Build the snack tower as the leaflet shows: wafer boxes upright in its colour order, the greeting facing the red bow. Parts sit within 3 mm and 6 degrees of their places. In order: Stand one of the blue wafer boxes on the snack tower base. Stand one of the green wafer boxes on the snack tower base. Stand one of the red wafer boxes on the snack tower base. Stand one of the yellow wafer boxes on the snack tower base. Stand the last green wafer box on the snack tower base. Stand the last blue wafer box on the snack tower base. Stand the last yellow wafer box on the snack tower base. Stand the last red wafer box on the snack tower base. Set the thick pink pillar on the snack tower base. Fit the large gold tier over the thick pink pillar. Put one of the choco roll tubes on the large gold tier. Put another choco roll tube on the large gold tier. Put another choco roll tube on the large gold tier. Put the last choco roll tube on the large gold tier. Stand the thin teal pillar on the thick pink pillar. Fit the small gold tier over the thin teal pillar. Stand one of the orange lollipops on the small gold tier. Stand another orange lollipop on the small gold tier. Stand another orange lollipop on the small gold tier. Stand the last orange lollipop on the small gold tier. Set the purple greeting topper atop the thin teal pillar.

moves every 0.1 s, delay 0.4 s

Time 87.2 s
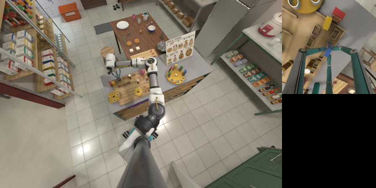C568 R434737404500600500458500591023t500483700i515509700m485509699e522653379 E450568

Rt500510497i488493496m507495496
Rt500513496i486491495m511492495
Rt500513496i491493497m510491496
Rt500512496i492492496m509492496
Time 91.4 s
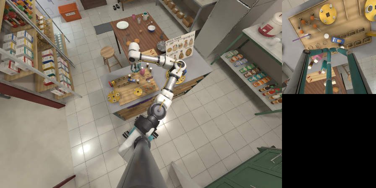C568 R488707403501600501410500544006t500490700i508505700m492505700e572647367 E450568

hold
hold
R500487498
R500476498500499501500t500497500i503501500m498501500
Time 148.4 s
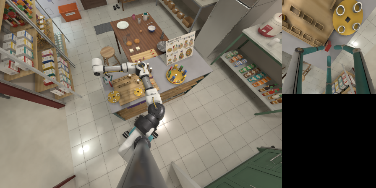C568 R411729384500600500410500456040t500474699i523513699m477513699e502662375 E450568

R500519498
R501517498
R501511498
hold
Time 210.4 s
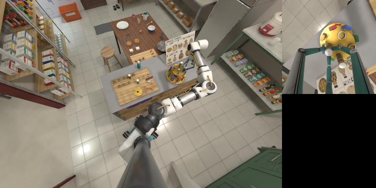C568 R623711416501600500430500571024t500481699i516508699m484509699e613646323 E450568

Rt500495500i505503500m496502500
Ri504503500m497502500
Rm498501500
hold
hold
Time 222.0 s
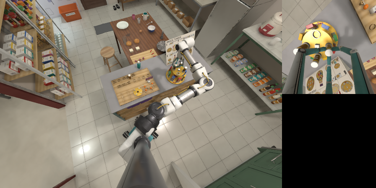C568 R597711424500600503429498571022t500483699i514509699m484509699e610645329 E450568

hold
R499499499
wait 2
Rt500505499i494497498m506496498
Rt500501500i500500501m500500501
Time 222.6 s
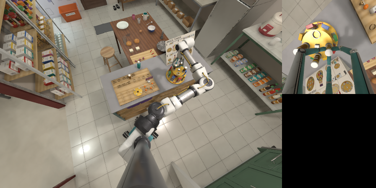C568 R597711424500600503429498571021t500482699i514508699m485509699e610645329 E450568

Rt500499500i501500500m499500500
Rt500498500i501500500m499500500
Rt500498500i502501499m499501499
Rt500497500i502501500m498501500
R499499499t500495500i505503500m496503500
Ri505503500
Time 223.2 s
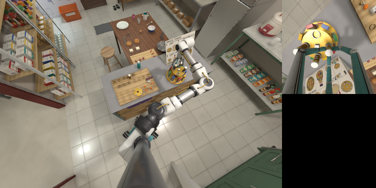C568 R597711424500600503429498571024t500482699i516509700m483510699e610645329 E450568

Ri504503500m497502500
Rt500499500
hold
hold
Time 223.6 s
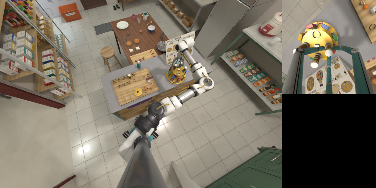C568 R597711424500600503429498571034t500476699i520511699m480512699e610645329 E450568

R499487498t500497501i502501501m498501501
R496476498
R481470497m498501500
R463473495500499500500e494503511
R447484494
R438494494499498500500
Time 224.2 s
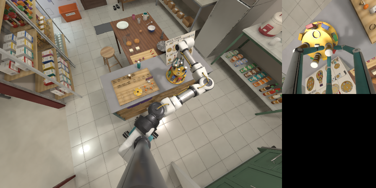C568 R597710424500600503429498571039t500474699i523513699m477513699e610645329 E450568

R435503493
R434508493
R434510492499499501500
R434511492500498501500
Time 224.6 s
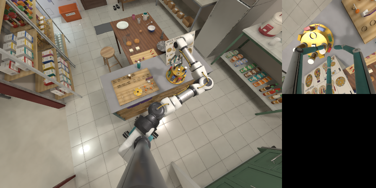C568 R587702423500600503429498570043t500472700i524514700m476514699e609645331 E450568

R434511492
R434511492500498500500
R434511492499498500500
R434511492
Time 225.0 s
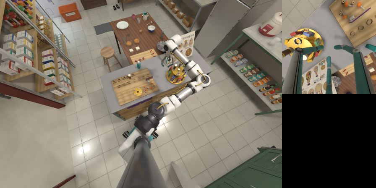C568 R566705421501600502428499569043t500472700i524514700m476514699e605645336 E450568

R434511492499498501500
R434511492
R435511492
R435511492500499500500
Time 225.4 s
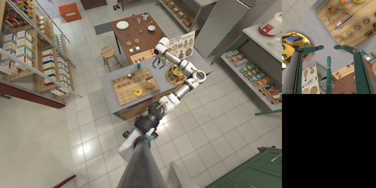C568 R544709418501600502426499568043t500472700i524514700m476514699e600646344 E450568

R435511492500498500500
R435511491
R435511492500498501500
R435511492e457507527
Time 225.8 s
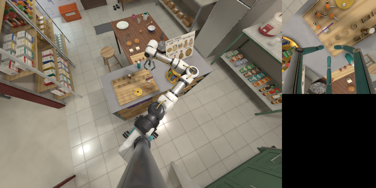C568 R522713416500600501425499566043t500472700i524514700m476514699e590648354 E450568

R435512492499498501500
R436513492
R438517492500498500500
R444521492
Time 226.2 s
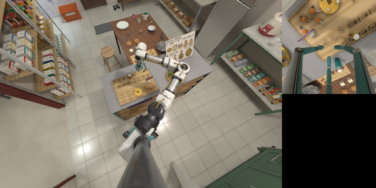C568 R500717414501600501424500565043t500472700i524514700m476514699e577651364 E450568

R458523494
R474523495
R488516497
hold
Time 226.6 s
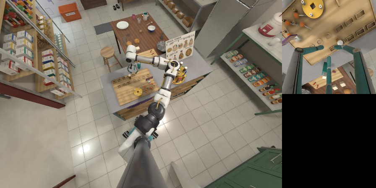C568 R478722411500600500423501563043t500472700i524514700m476514699e561654372 E450568

hold
hold
hold
hold
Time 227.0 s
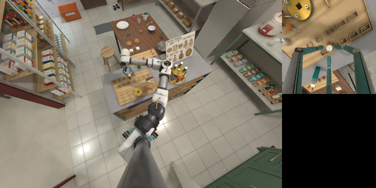C568 R467730410501600500422501563043t500472700i524514700m476514699e552657375 E450568

hold
R501498498
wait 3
R500504499
R500511499
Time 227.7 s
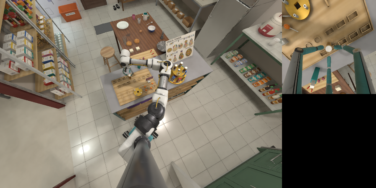C568 R467731410500600500422500563043t500472700i524514700m476514699e552657375 E450568

R500516499
R500518499
R501517498
R501515498
R500509499
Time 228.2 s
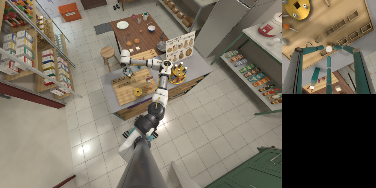C568 R467732410500600500422500563043t500472700i524514700m476514699e552658375 E450568

R500504499
hold
Rt500504499i497498499m502499500
Rt500506499i495497499m504498500
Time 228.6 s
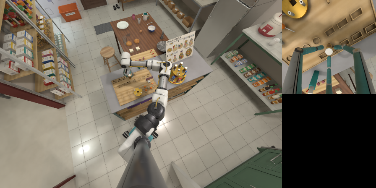C568 R467739410500600500422500563043t500472700i524514700m476514699e552660375 E450568

Rt500505500i495497500m504498500
Rt500504500i496498500m504498500
Rt500504500i496498500m504497500
Rt500505500i496498500m504497500
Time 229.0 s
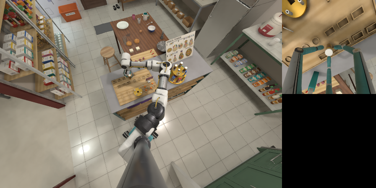C568 R467740410500600500422500563042t500473700i523514700m476514699e552660375 E450568

Rt500504500i496498500m504498500
Rt500500501i500499500m504498500
Rt500502499i497498499m502499499
Rt500507497i492495497m507496497
